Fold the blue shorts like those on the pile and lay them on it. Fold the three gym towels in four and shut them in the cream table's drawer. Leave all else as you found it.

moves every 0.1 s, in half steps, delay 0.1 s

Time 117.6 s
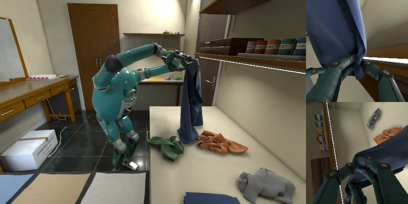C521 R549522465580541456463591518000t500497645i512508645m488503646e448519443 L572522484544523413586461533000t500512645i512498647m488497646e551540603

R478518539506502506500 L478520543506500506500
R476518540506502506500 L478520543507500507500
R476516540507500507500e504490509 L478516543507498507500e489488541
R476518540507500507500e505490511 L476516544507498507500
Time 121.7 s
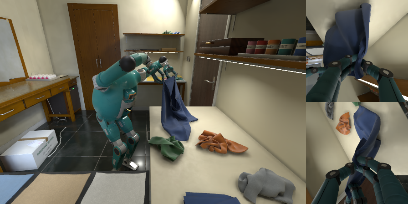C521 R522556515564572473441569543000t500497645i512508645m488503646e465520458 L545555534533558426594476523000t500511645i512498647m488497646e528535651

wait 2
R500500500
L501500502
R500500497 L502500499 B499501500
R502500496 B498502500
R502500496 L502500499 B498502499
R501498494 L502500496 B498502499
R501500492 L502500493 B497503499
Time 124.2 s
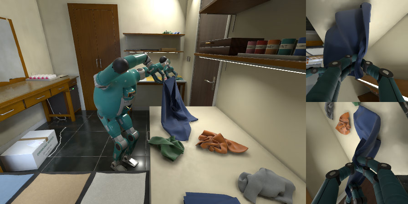C521 R522556515564572473442569543000t500497645i512508645m488503646e453523463 L545556534533558425594477523000t500511645i512498647m488497646e539539650

R509500474 L509502479500498500500 B490510497
R508500475500498500500 L507500478 B490510498
R506500474 L507500478500496500500 B490510498
R508500472 L509500477 B489510497
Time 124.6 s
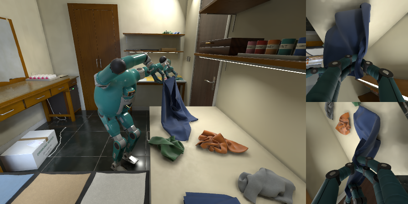C521 R522556515564572473441569543000t500497645i512508645m488503646e448525466 L545556534533558426594476523000t500511645i512498647m488497646e542540649

R508500472 L509498477 B489511497
R508498472500498500500 L509498477 B489512497
R510498472 L509498476 B488512497
R509500471 L509500476500498500500 B488511497
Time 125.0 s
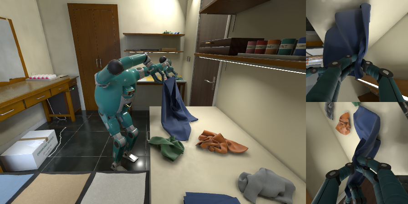C521 R522556515564572473441569543000t500497645i512508645m488503646e444527469 L545556534533558426594476523000t500511645i512498647m488497646e544541648

R508500469 L507500475 B488511497
R508498469500498500500 L509500474500496500500 B488512496
R510500469 L511500474 B488512496
R510498469 L510498475 B488512497
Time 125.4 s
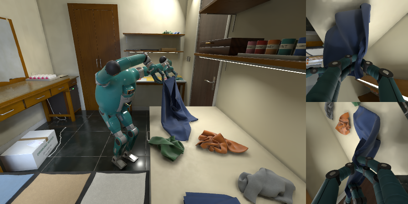C521 R522556515564572473441569543000t500497645i512508645m488503646e438528474 L545556534533559426594476523000t500511645i512498647m488497646e545542647

R509498468500498500500 L508498474499498499500 B488512497
R509498468 L508498474 B488513497
R508500471 L510500475500498500500 B487513497
R510500469 L511500474500498500500 B487512497
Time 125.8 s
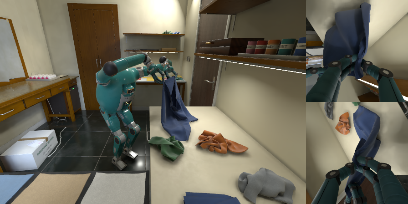C521 R522556515564572473441568543000t500497645i512508645m488503646e434530479 L545556534533558426594476523000t500511645i512498647m488497646e546543647

R508498468499498499500 L508498473 B488512496
R507498466 L508498471500498500500 B488512496
R510500466500498500500 L510500472 B488512497
R510500469e485500492 L509500475500498500500 B488512497
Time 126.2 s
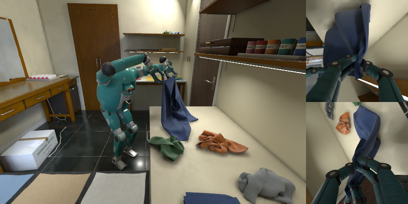C521 R522556515564572473441569543000t500497645i512508645m488503646e429532484 L545556534533558426594476523000t500511645i512498647m488497646e546544647

R508498471 L509498475499496499500 B488513497
R509498469 L509498475 B487512496
R509500469500498500500 L509498475 B487512497
R506500469 L509498475 B488512497
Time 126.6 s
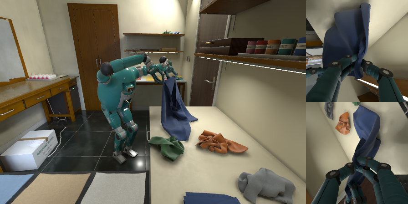C521 R522556516564572473441569543000t500497645i512508645m488503646e425532490 L545556535533558426594476524000t500511645i512498647m488497646e545544647

R509500469 L509498475500498500500e498496480 B489512497
R510500471 L510500476e496492479 B489511497
R508498470500498500500 L510498476500498500500 B489511497
R506498469 L507500476 B489511497
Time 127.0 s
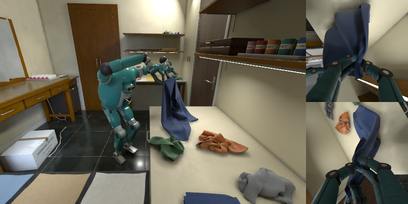C521 R523556516564572473441569543000t500497645i512508645m488503646e421534497 L546556535533558426594476523000t500511645i512498647m488497646e544544648

R507498470 L507498476 B489511497
R507500473 L509498477499498499500 B489511497
R507500473 L509498477 B489510497
R507498473499498499500 L507498479500498500500 B490510497
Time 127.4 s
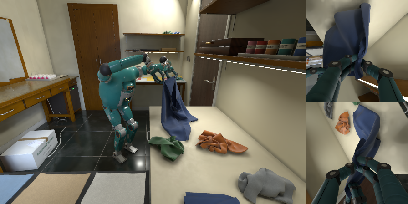C521 R522556516564572473441568543000t500497645i512508645m488503646e419535503 L545556535533558426594476523000t500511645i512498647m488497646e543544648

R507498473 L506498480 B490510497
R507498473 L509500480500498500500 B491509498
R506498477 L510500482 B491509498
R504498476 L507498482500498500500 B491509498
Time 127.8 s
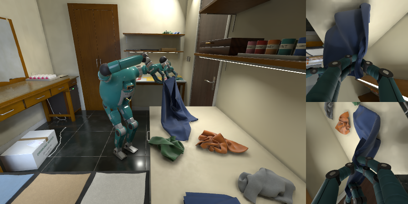C521 R522556516564572473441569543000t500497645i512508645m488503646e417536508 L545556535533558426594476523000t500511645i512498647m488497646e541544649

R506500477500498500500 L506498483 B491508497
R506498477 L507498484 B492508498
R504500479 L506498483499498499500 B493508498
R505500480 L507498484 B493507498
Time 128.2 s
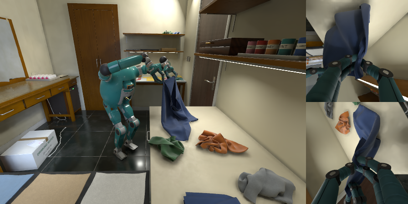C521 R522556516564572473441569543000t500497645i512508645m488503646e415537513 L545556535532558426594476523000t500511645i512498647m488497646e539544649

R505500480 L507498487500498500500 B493507498
R503498483 L504498487 B493506498
R503498483 L506498489 B494506498
R504500484 L505498489 B495505499
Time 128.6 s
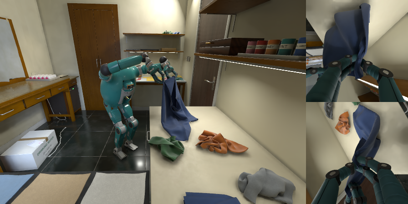C521 R522556516564572473441569543000t500497645i512508645m488503646e415537517 L545556535533558426594476523000t500511645i512498647m488497646e538544649

R504500484 L504498490500498500500 B495505499
R503498486 L506498491 B495505499
R501498487499498499500 L504498493 B496504499
R501498490 L504498496 B497503499
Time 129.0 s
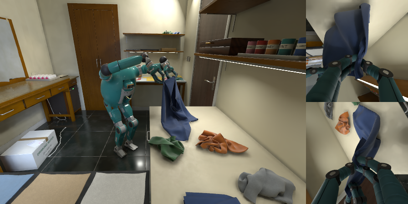C521 R522556516564572473442568544000t500497645i512508645m488503646e414538521 L545556535533559426594476523000t500511645i512498647m488497646e536544649

R501500487 L503500494 B497503499
R500500489 L503500494 B497503499
R500498492499500501500 L503498497 B498502499
B498502500
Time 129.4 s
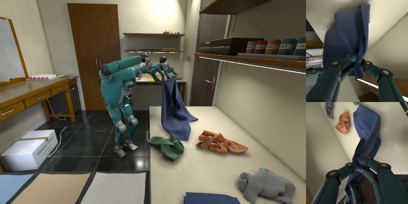C521 R522556516565571473442569543000t500497645i512508645m488503646e414538522 L545556535533559426594476523000t500511645i512498647m488497646e536544650

L501498499
R500500494 L503498500
hold
hold
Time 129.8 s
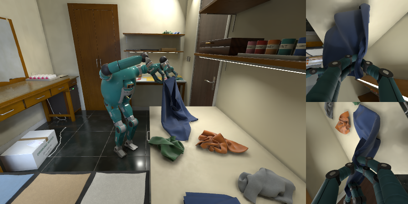C521 R522556516564572473441569543000t500497645i512508645m488503646e414538523 L545556535533558426594476523000t500511645i512498647m488497646e535544650

hold
hold
R500500500 L500500500500500500500
R499500501
R493512510499500499500 L495512511500504494500
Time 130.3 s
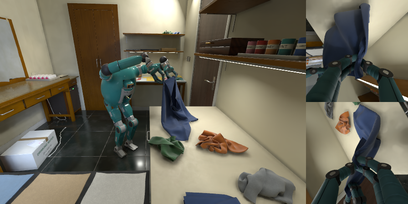C521 R523556516564572473441569543000t500497645i512508645m488503646e414538523 L545556535533558426594476523000t500511645i512498647m488497647e535544650

R486526520496502496500 L486526526500508489500
R482534527493504496500 L481536532500510486500
R481536529493504496500 L481536532500512486500
R481536529494504494500 L482536530500512486500
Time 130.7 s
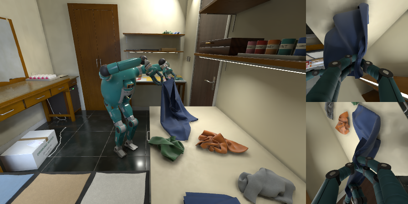C521 R520561520565569470443571541000t500497645i512508645m488503646e411540522 L543561539533556424593469518000t500511645i512498647m488497646e538547655

R481536529496502496500 L482536530501510484500
R481534529496502496500 L482534530501510484500
R481536529493504496500 L482534530500512486500
R482536530493504496500 L482536530500512486500
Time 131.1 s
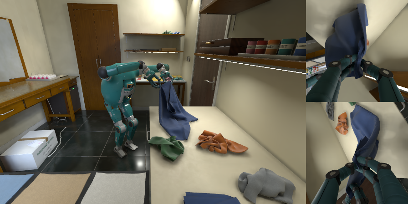C521 R516569526567566465447575539000t500497645i512508645m488503646e408543520 L539568546533552421590458511000t500511645i512498647m488497646e541551663

R482536530496502496500 L484536529501510484500
R481536529496502496500 L484536529501510484500
R481536529493504496500 L481534529500512486500
R482536530493504496500e506510500 L482534530500512486500
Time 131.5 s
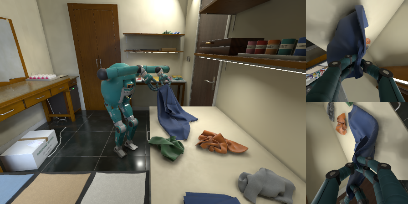C521 R512576532569561461451579537000t500497645i512508645m488503646e407547519 L536576552533548419585448504000t500511645i512498647m488497646e543555669

R482536530496504496500 L482536530503512486500
R485538527496504496500 L484538529503512486500
R485542524494504497500 L485540524503512486500
R486542523494504497500 L488542524504512484500
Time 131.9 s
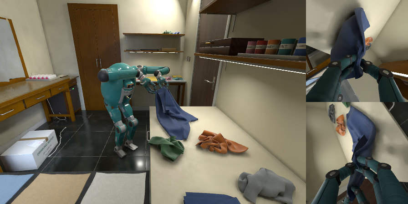C521 R509583538569558457454582535000t500497645i512508645m488503646e408550519 L532583557531546416580440497000t500511645i512498647m488497646e545559676

R488540524496504496500 L486542523504512484500
R488542524497504497500 L486542523504514484500
R486542526497504497500 L488542524504514484500
R486542523494504497500e520526505 L486540526504512484500
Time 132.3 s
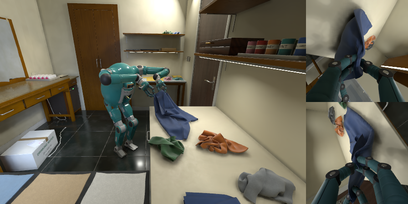C521 R506594544569554452458584534000t500497645i512508645m488503646e412557519 L529593563528544415571430487000t500511645i512498647m488497646e545563681

R486542523494504497500e521524507 L488542524504512484500
R486542523496504496500 L488542524504512484500
R486542526496504496500 L486540523503512486500
R486542526496504499500 L485542524504514484500
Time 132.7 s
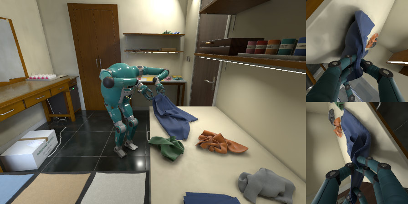C521 R503603549569550449461586532000t500497645i512508645m488503646e416563521 L527602568525543413560423479000t500511645i512498647m488497646e545567686

R488542524496504499500i500482491e529514514 L488542524504514484500
R489542520497504497500e539476518 L489540520503512486500
R491540519497504497500e550450523 L491540519503510489500
R492540514496504499500e554448527 L490540516503510489500
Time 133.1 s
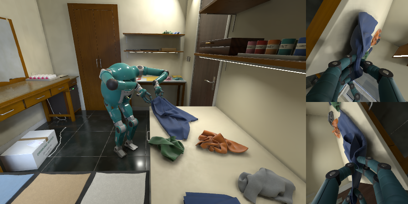C521 R500612554569547445464588531000t500497645i512508645m488503646e423566524 L524612573522542412548417472000t500511645i512498647m488497646e544571690

R490540513496504499500e556458534 L492540514503510489500
R490540513497504497500e553472537 L490540516503510489500
R492538514e547486537 L492538517503508489500
R492540514497502500500e545500537 L490540516503508489500
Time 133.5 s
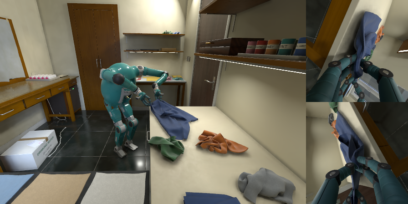C521 R499621557569544442467590529000t500497645i512508645m488503646e435557531 L522620577519542411539414467000t500511645i512498647m488497646e543575693

R492538514496504499500e543508536 L492540514503510489500
R493524510e529508528 L496524510503506491500
L499510504
hold
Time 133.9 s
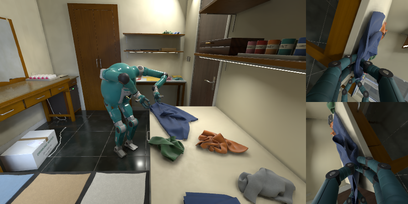C521 R497628560568542440468591528000t500497645i512508645m488503646e443558538 L520628579517542411530412464000t500511645i512498647m488497646e543579695

R500502500
hold
hold
R500496500t500519487i500488493m500485491 L501496501t500479488i500517490m500514491
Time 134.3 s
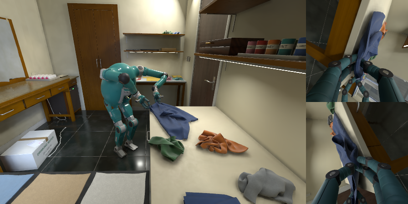C521 R497629560568542440468591528000t500497645i512508645m488503646e443558538 L520628579517542411530412464000t500511645i512498647m488497646e543579695

R500494500t500499497i500501499m500503498 L501492501t500496496i500498496m500497497
R500494500t500482500i500513501m500518500 Lt500511500i500482499m500482500
Rt500478501i500516502m500521501 Lt500515501i500479500m500479501
Rt500477502i500515502m500521501 Lt500517502i500479500m500480501
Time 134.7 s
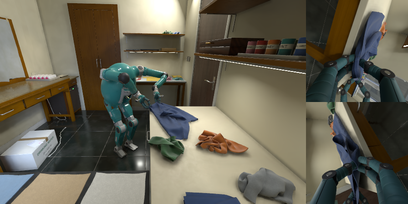C521 R497628560568542440468591528007t500488644i512514645m488511645e443557538 L520627580517543411530412464009t500515644i512489646m488488645e543578695

Rt500490501i500507501m500510501 Lt500508501i500490500m500491500
Rt500498500m500509501 Lt500502500i500497500m500498500
Rm500509502 Lt500499500
Rm500510502
Rm500511502 Li500501500
R493502502m500512502 L497498509
